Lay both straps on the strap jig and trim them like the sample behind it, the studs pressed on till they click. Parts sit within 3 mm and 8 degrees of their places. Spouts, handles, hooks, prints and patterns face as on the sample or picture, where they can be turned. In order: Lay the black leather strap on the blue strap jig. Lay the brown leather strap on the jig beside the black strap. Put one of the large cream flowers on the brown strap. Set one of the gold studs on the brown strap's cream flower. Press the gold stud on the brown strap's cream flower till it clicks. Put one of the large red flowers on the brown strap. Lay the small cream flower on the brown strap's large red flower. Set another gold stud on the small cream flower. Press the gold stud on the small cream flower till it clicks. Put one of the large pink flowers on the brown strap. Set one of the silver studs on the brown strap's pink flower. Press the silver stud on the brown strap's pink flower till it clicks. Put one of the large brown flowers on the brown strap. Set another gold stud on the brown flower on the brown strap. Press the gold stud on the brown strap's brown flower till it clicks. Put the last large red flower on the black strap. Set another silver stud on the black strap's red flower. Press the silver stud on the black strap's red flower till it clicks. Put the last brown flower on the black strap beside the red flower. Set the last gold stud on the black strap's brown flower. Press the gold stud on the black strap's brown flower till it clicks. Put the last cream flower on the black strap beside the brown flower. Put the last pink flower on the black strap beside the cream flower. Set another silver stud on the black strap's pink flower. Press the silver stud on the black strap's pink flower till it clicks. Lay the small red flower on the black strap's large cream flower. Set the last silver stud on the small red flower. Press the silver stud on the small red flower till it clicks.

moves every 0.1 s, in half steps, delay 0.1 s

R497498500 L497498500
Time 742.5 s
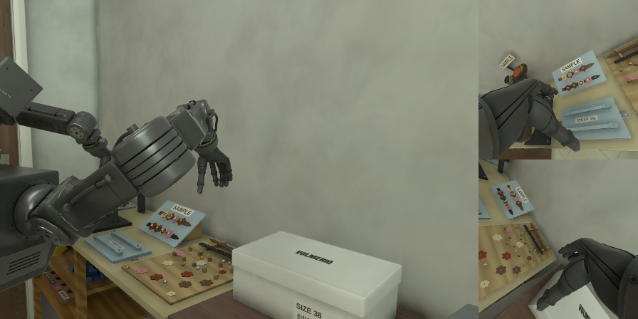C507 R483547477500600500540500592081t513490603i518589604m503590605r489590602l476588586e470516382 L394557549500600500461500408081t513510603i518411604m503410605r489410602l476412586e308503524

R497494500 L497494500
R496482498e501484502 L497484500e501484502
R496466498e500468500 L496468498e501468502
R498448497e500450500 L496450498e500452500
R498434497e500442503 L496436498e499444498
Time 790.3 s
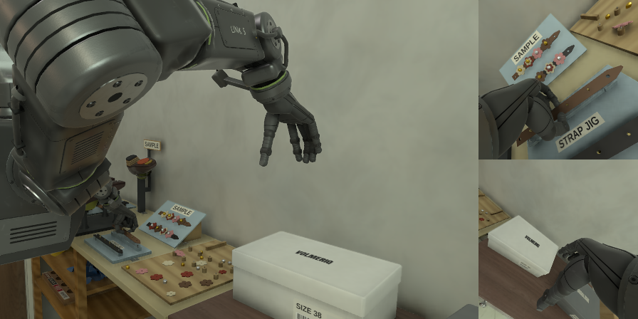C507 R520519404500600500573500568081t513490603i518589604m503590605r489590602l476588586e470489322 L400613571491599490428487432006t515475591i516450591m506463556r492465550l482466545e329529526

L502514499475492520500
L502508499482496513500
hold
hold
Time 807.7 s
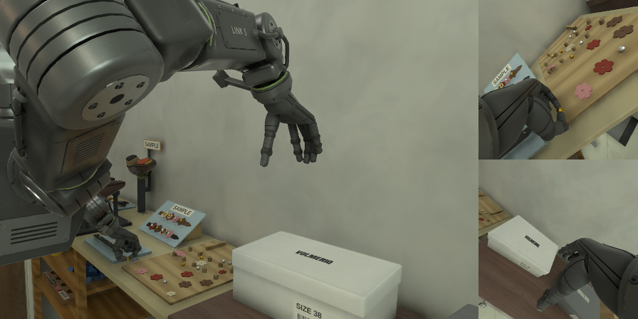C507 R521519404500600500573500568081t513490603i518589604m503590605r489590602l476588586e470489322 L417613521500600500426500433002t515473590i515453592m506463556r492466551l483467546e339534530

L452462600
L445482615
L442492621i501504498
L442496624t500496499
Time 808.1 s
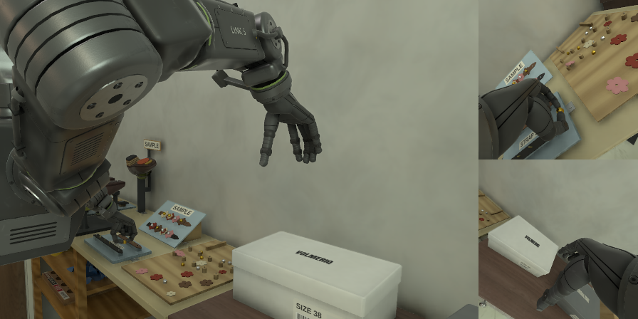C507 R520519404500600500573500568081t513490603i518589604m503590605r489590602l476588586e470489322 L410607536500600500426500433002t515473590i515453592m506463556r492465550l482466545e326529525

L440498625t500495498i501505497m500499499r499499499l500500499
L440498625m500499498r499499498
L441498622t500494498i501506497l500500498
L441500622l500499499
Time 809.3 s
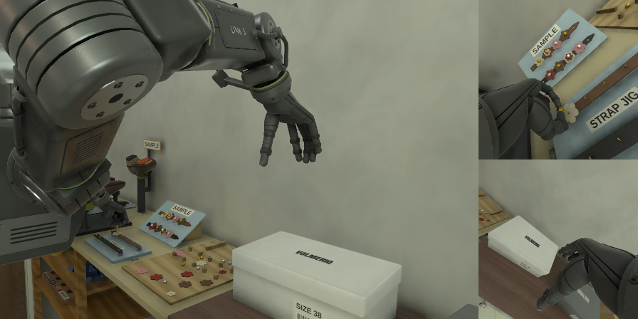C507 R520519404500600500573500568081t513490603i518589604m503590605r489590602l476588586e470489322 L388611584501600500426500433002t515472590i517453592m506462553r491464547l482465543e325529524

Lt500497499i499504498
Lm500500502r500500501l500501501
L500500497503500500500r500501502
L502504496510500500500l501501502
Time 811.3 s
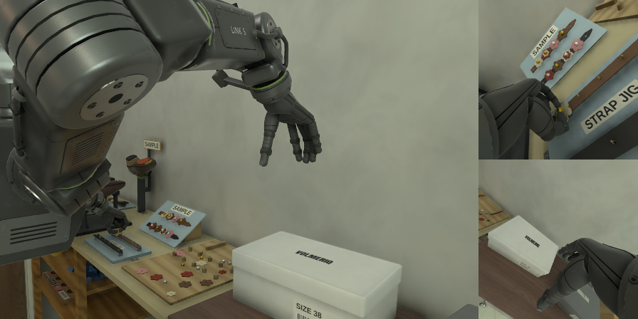C507 R520519404500600500573500568081t513490603i518589604m503590605r489590602l476588586e470489322 L389615583502599512426510433005t515474591i516451592m506462555r491465550l482466545e325530524

L497494500494500502500i500498500m500500501r500500501
L498486501482500506500t500498500m500501504l500500501
L500480500476502505500m500501505r500500503
L503484498480502503500m500500505l500500501
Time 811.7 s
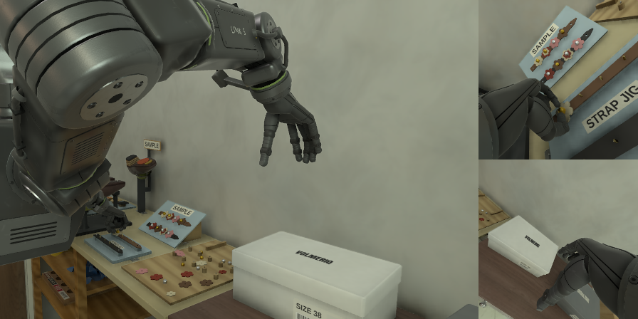C507 R520519404500600500573500568081t513490603i518589604m503590605r489590602l476588586e470489322 L388615584501600507427505432006t515474591i516449592m506463557r491465550l482466546e325530524

Lm500500504r500500503l500500501
Ll500500501
Lr500500502l500500501
Ll500500501
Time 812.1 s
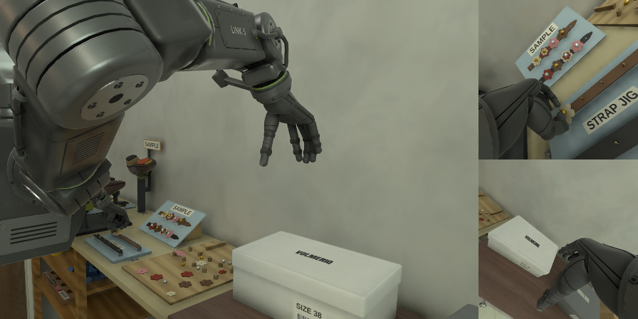C507 R520519404500600500573500568081t513490603i518589604m503590605r489590602l476588586e470489322 L389613583500600500426500433004t515473591i516449592m506463562r491465553l482466547e326529525

Lt500498500i500503500r500501502l501501503
L499498498t500495500i500506500
hold
Lt500496500i501506499
Lt500497500
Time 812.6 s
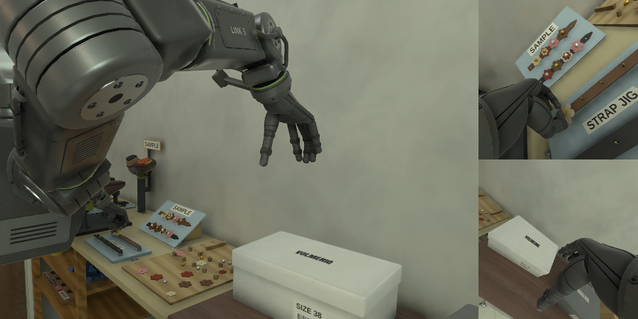C507 R520519404500600500573500568081t513490603i518589604m503590605r489590602l476588586e470489322 L389613583500600500426500433000t515469591i516454592m506463562r492466556l482467550e326529525

Lt499497500
L499500498t500496500
L499506498t500498500
L499516498t501496497i501505497r500500499
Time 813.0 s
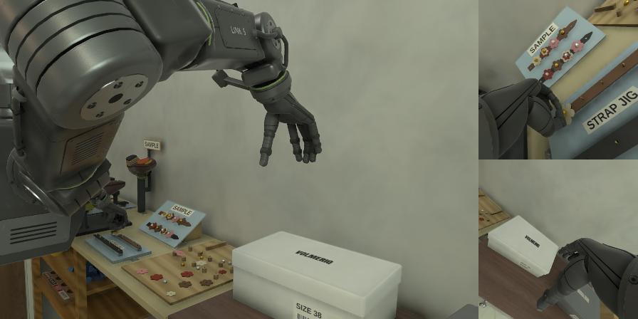C507 R520519404500600500573500568081t513490603i518589604m503590605r489590602l476588586e470489322 L389613583500600500426500433000t514466591i516456592m506463562r492466556l482467550e326529525

L496526498t500498498i500504498m500500497r500500497l500500498
L494534499t501492496i501509495
L494534499t502486492i502514491
Lt504482489i504517488m500500497r500500498l501500498
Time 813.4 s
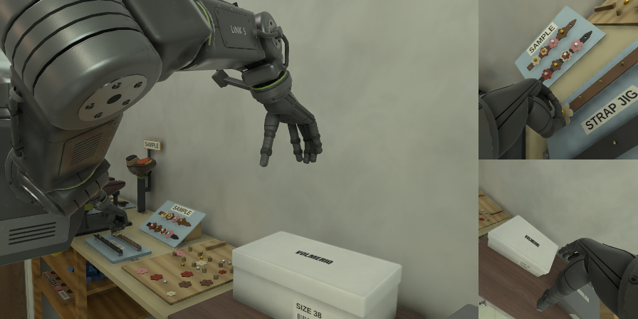C507 R520519403500600500573500568081t513490603i518589604m503590605r489590602l476588586e470489322 L389614583501600501426501433000t514466588i517458589m506463560r492466553l482467548e327529525

L494532502r500500498
Lt504482490m500500497r500500498l501500498
Li504517489m500500497r500500498l500500498
Lr500500498
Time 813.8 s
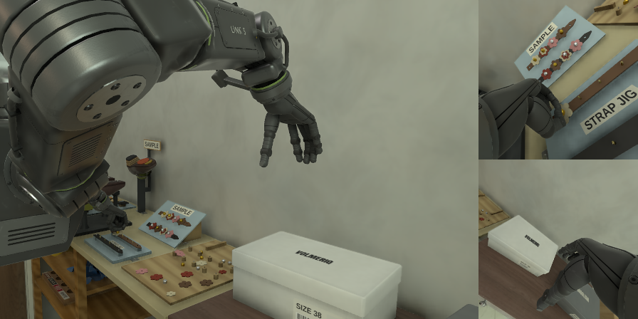C507 R520519403500600500573500568081t513490603i518589604m503590605r489590602l476588586e470489322 L389615583501600501426501433000t514466588i516458589m506463557r492466551l483467546e328530526

L494520502t503484492i503514491
L497502500t501497501i500501499m500500502r500500501l500500501
L498482501t499513504i497483503m499500506r500500504l501501502
L500462500t498520502i496476502l500500504
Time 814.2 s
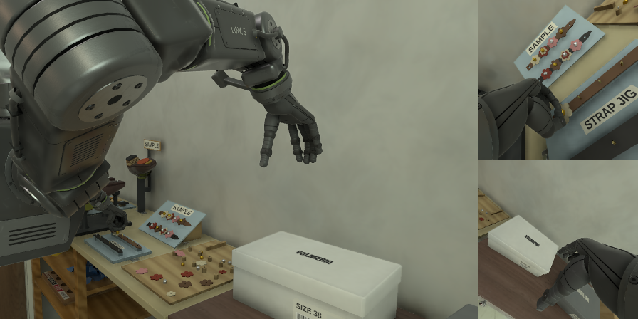C507 R520519403500600500573500568081t513490603i518589604m503590605r489590602l476588586e470489322 L389614583500600500426500433000t514466588i516457589m506463556r492467550l482467546e327530525

L510450483t498523503i497478502r500500502
L532454449m500500503r500500502
L555468415501498502500t501507500l500500502
L573482392500496500500t501502499i500498500
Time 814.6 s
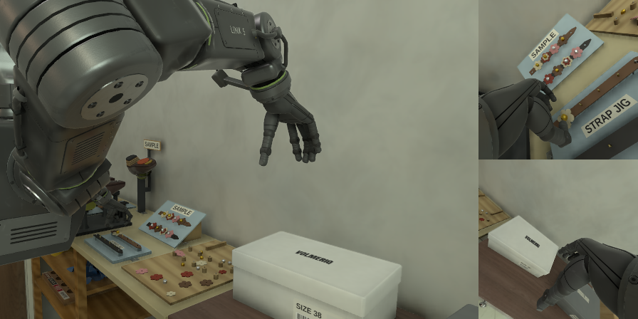C507 R520519404500600500573500568081t513490603i518589604m503590605r489590602l476588586e470489322 L391608579500600500426500433027t512488592i513434592m505463562r492467554l482467549e324528523

L581492384500494500500r500499501
L583498380
L584498377502494499500
L582498375500494497500
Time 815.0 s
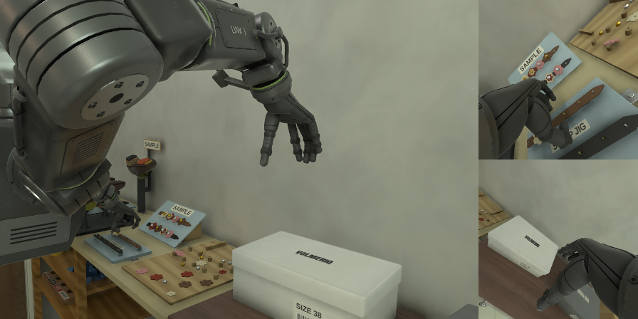C507 R520519404500600500573500568081t513490603i518589604m503590605r489590602l476588586e470489322 L404607561499600500428499431028t513489591i513433592m505463562r492466555l482467550e324528523

L584498377500494497500e557512530
L584498377e570510535
L582498378499496498500
L582498378500496500500
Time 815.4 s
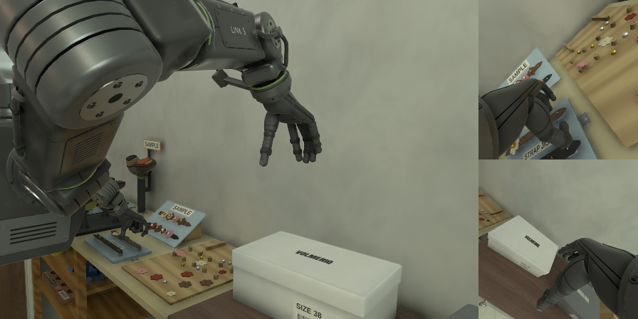C507 R520519404500600500573500568081t513490603i518589604m503590605r489590602l476588586e470489322 L418607541500600501430500429028t513489590i513433592m505463562r492466555l482467550e332530528

L581500377500494500500
L581504377500494500500
L580512379499494498500e637540519
L577526385
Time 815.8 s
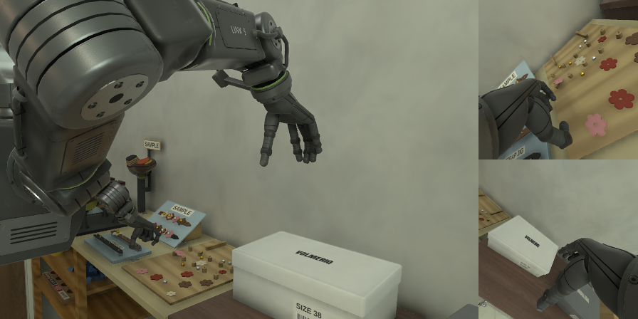C507 R520519404500600500573500568081t513490603i518589604m503590605r489590602l476588586e470489322 L431607522499600501432500426028t513489590i513433592m505463562r492466555l482467550e348534533

L566536400499496498500
L549542425
L530536453
L514522475
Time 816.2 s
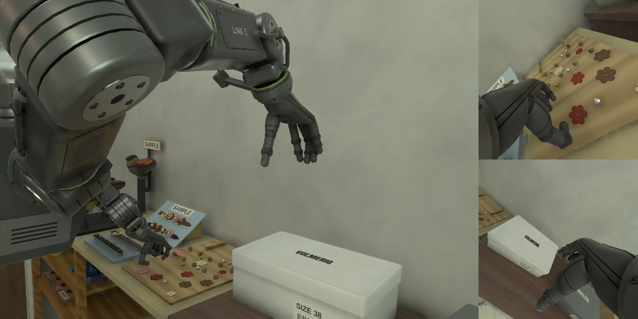C507 R521519404500600500573500568081t513490603i518589604m503590605r489590602l476588586e470489322 L442613506500600500434500425028t513489590i513433592m505463562r492466555l482467550e369542534

hold
L499502496500500500500
hold
L497500500
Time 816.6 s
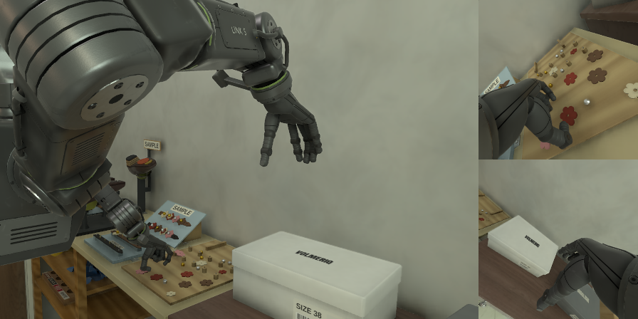C507 R520519404500600500573500568081t513490603i518589604m503590605r489590602l476588586e470489322 L443615504500600500434500425028t513489590i513433592m505463562r492466555l482467550e373545533

hold
hold
hold
L497500502
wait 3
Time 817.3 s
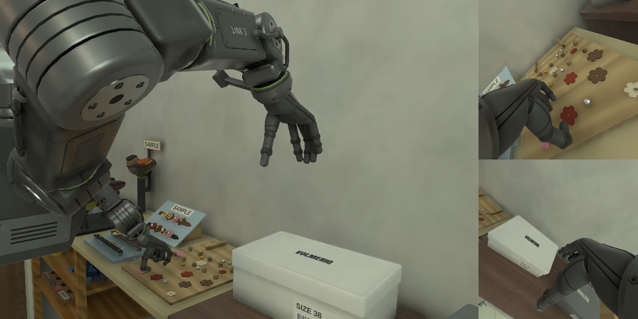C507 R520519404500600500573500568081t513490603i518589604m503590605r489590602l476588586e470489322 L443615505500600500434500425028t513489590i513433592m505463562r492466555l482467550e372545533

L497516500
L497532500e509512496
L497542500
L497538500
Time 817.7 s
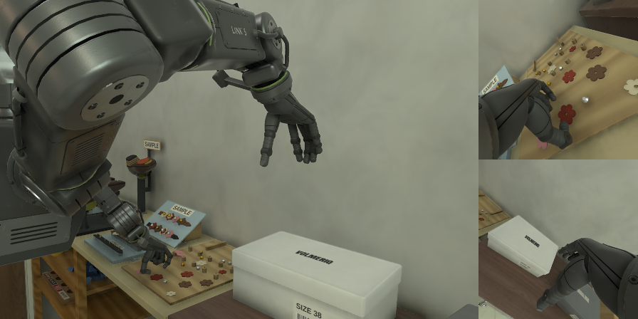C507 R520519404500600500573500568081t513490603i518589604m503590605r489590602l476588586e470489322 L443618505500600500434500425028t513489590i513433592m505463562r492466555l482467550e373546532

hold
L497512500
hold
hold
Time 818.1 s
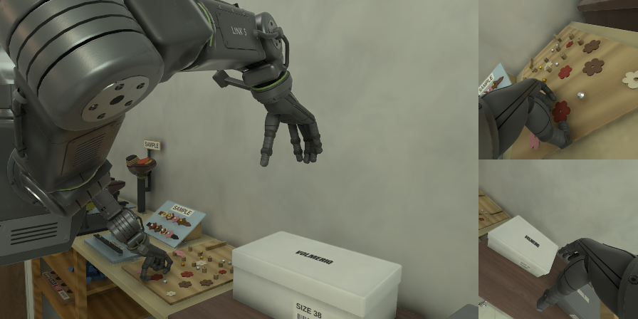C507 R520519404500600500573500568081t513490603i518589604m503590605r489590602l476588586e470489322 L443622505500600500434500425028t513489590i513433591m505463562r492466555l482467550e374548532

L499502498
hold
Lt500495500i500505500
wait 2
Li501505500
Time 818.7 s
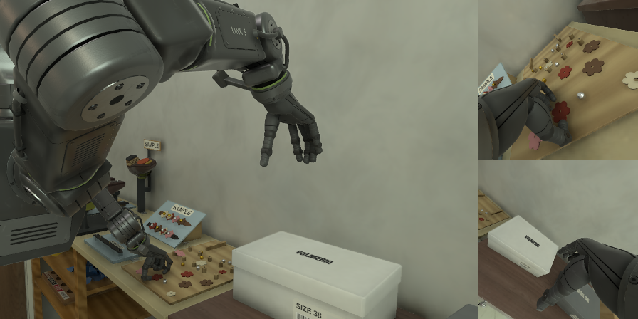C507 R521519404500600500573500568081t513490603i518589604m503590605r489590602l476588586e470489322 L443622505500600501434500425023t513485590i513435591m505463562r492466555l482467550e374548532

Lt501498500
hold
hold
Lt500501500
Lt500499499i501504499m500500498r500500498l500500498
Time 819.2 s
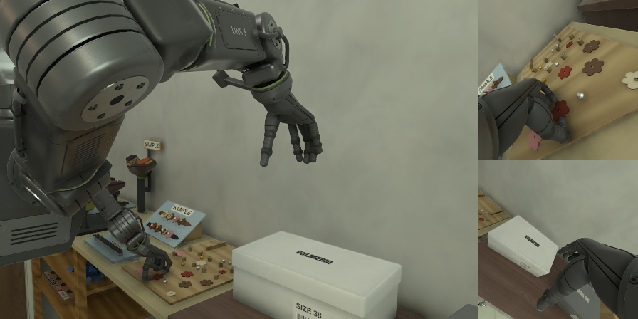C507 R520519404500600500573500568081t513490603i518589604m503590605r489590602l476588586e470489322 L443622505500600500434500425019t514483590i514438591m505463562r492466555l482467550e374548532

Lt500498499i501505499m500500497l501500498
Lt500497499i500505499r500500497
Lt500496500i500504500m500500497l501500498
L497494500i500504500m500500497r500500498
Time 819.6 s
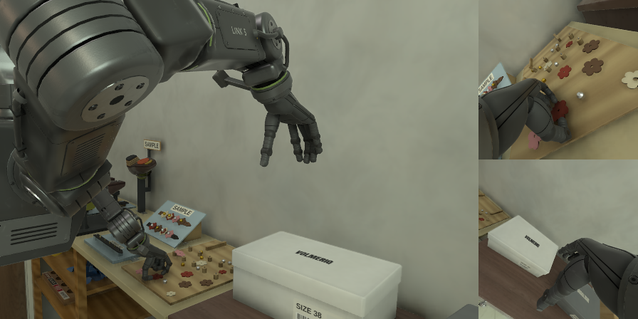C507 R520519404500600500573500568081t513490603i518589604m503590605r489590602l476588586e470489322 L443622505500600500434500425018t514482590i514440590m505463560r492466553l483467548e374548532

L497486500r500500498l500500498
L497470502m500500497r500500498l500500498
L497446502
L485428521m500500499r499499499l500499499
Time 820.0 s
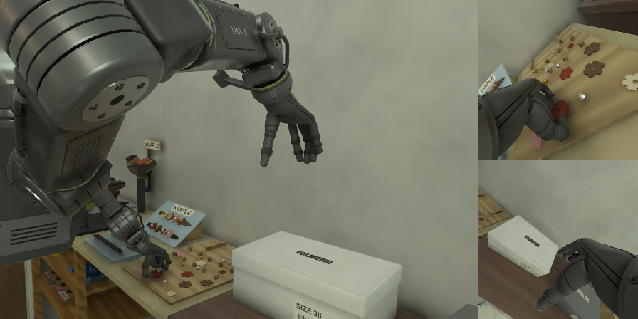C507 R521519404500600500573500568081t513490603i518589604m503590605r489590602l476588586e470489322 L443619505500600500434500425015t514480590i514442591m505463556r492466551l482467546e373548532

L465422548500502500500t500499500i500501500m500500501r499499500l500499500e433440517
L445434580m500500502r500500501l500500501e396434514
L427458603500504500500t500500499m500500503r500500502l500500502e374438503
L419480616500506500500t500500499m500500503r500500502
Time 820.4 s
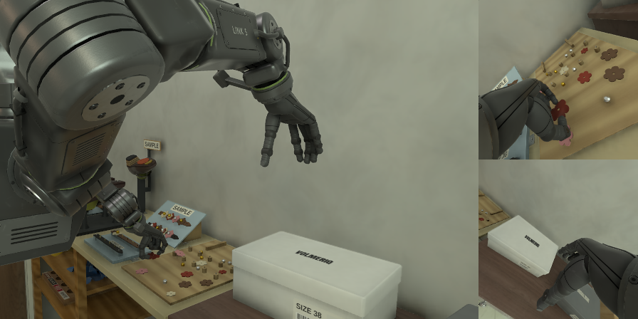C507 R521519404500600500573500568081t513490603i518589604m503590605r489590602l476588586e470489322 L438608513500600500433500425015t514480591i514442591m505463557r492466551l482466546e364540534

L414492623500506500500i500501500r500500502l500500502
L414498623500506500500m500500502
L412498624r500500502
L412498624502504499500t500501501
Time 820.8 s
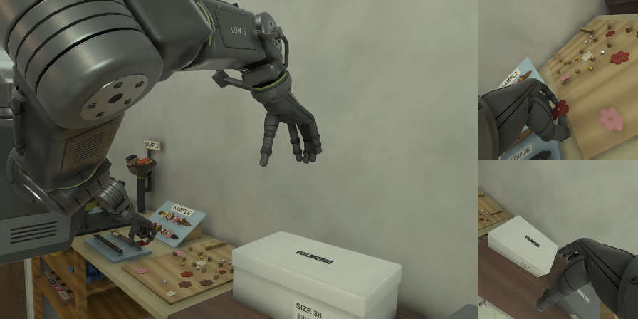C507 R520519404500600500573500568081t513490603i518589604m503590605r489590602l476588586e470489322 L424607532500600500431500428015t514481590i514442592m505463560r492466553l482467548e343532532

L413498625502504499500m500500501
L413498625502506499500
L413500625502506499500l501501501
L415500624503506500500
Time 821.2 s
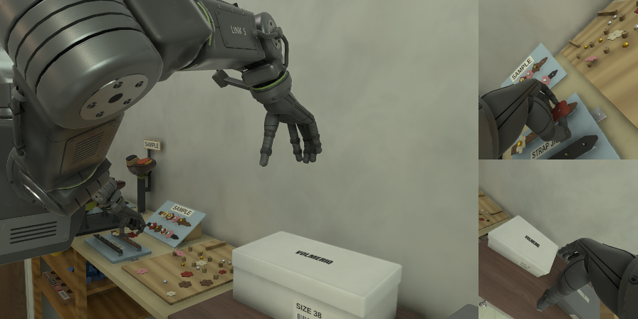C507 R520519404500600500573500568081t513490603i518589604m503590605r489590602l476588586e470489322 L411607553500600500429500430017t514482591i514442592m505464561r492466554l482467549e328529526

L417502620t500499499i500500499
L426504606503504500500
L441506585
L460506557i500501500
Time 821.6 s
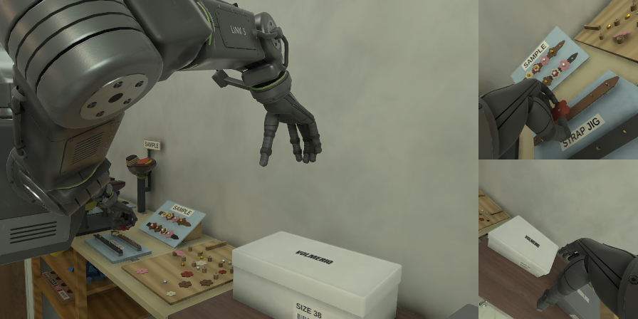C507 R520519404500600500573500568081t513490603i518589604m503590605r489590602l476588586e470489322 L398608571500600500427500432016t514481591i514441591m505464561r492466554l482467549e323528523

L477504529502502499500
hold
hold
L499498498
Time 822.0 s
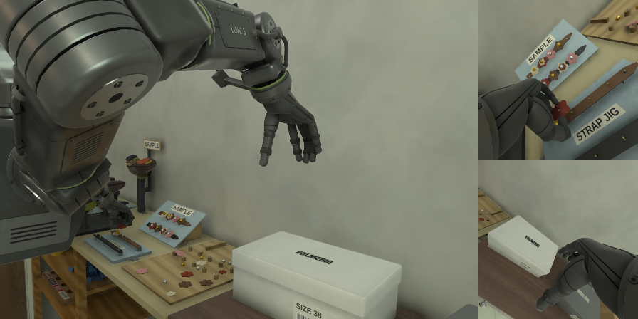C507 R520519404500600500573500568081t513490603i518589604m503590605r489590602l476588586e470489322 L394609577500600501426501433016t514481591i514441591m505464561r492466554l482467549e324528523

hold
hold
hold
L500498497
L502498496
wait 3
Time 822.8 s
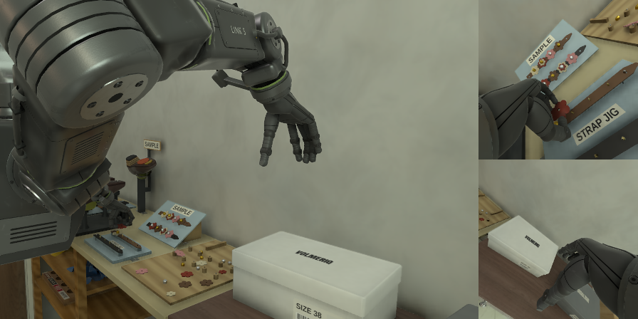C507 R520519404500600500573500568081t513490603i518589604m503590605r489590602l476588586e470489322 L394608577500600501426501433016t514481591i514441591m505464561r492466554l482467549e324528523

L500510493494496495500
L502522489490492490500
L503532488485488486500
L503532488485486486500
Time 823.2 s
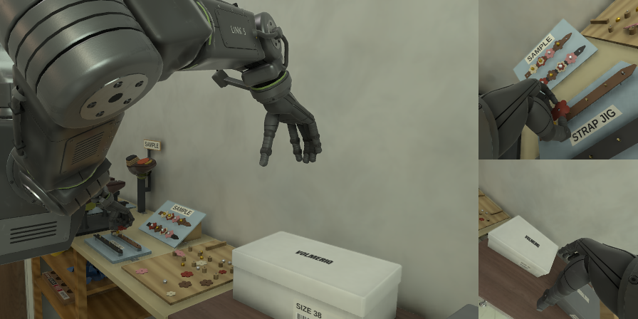C507 R520519404500600500573500568081t513490603i518589604m503590605r489590602l476588586e470489322 L395610576503600498428501431016t514481591i514441591m505464561r492466554l482467549e324529523

L502524493489490488500
L502516496
L501510502
L501508502e511500509
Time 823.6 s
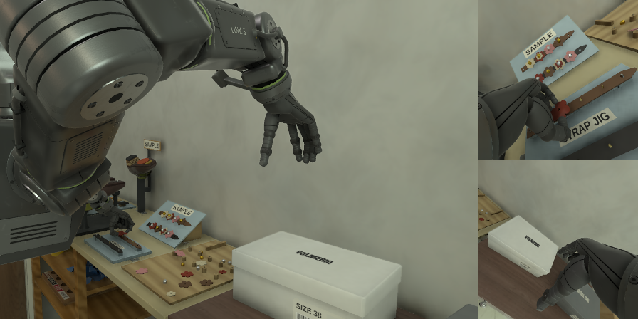C507 R520519404500600500573500568081t513490603i518589604m503590605r489590602l476588586e470489322 L396615575509599492432501427016t514481591i514441591m505464561r492466554l482467549e325530524

L501510502e509498506
L500510500e509496506
L499508498
L499504498
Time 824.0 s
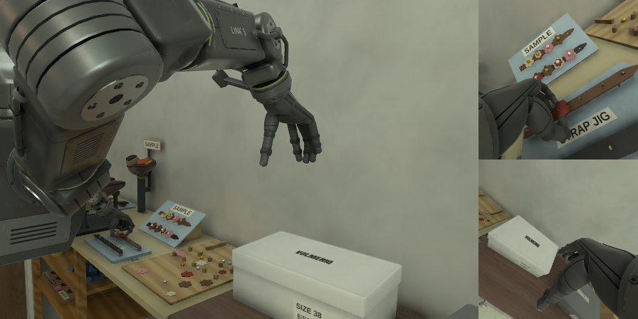C507 R520519404500600500573500568081t513490603i518589604m503590605r489590602l476588586e470489322 L396616575510599492432501427016t514481591i514441591m505464561r492466554l482467549e327530525

hold
hold
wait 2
Li500501500
Lt500501500i500499500
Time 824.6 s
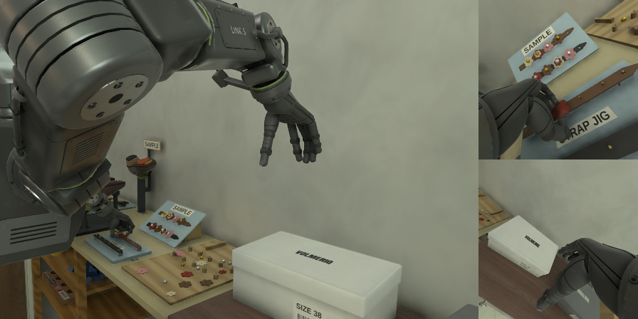C507 R520519404500600500573500568081t513490603i518589604m503590605r489590602l476588586e470489322 L396617575510599492432501427016t514481590i514441591m505464561r492466554l482467549e327530525

Lt500502500i500498500
Lt500503500i500497500
Lt500504500i500497500
Lt499505500i499495500
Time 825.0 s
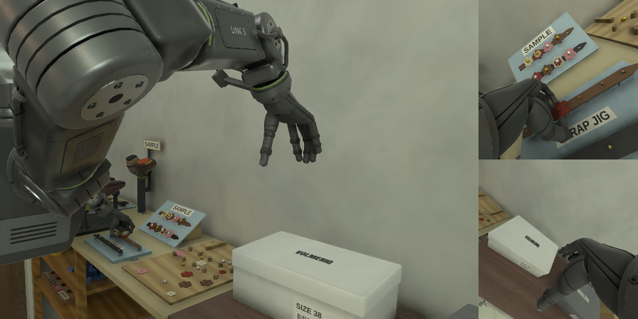C507 R520519404500600500573500568081t513490603i518589604m503590605r489590602l476588586e470489322 L396617575510599492432501427019t514483590i514440592m505464561r492466554l482467549e327530525

Lt499503500m500500501r500500501
hold
Lm500500501
L499488498
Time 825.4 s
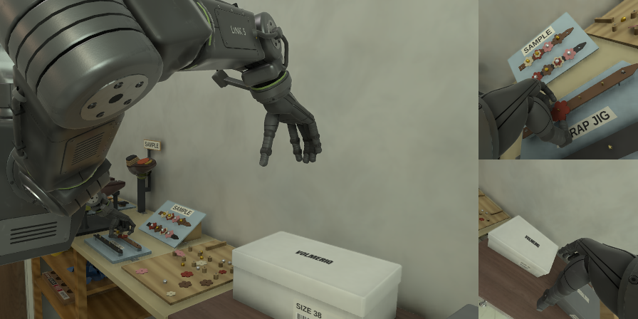C507 R520519404500600500573500568081t513490603i518589604m503590605r489590602l476588586e470489322 L396617575510599492432501427025t513487590i513435591m505464562r492466555l483467550e327530525

L499470498
L508452484
L523440461501502502500
L544446431
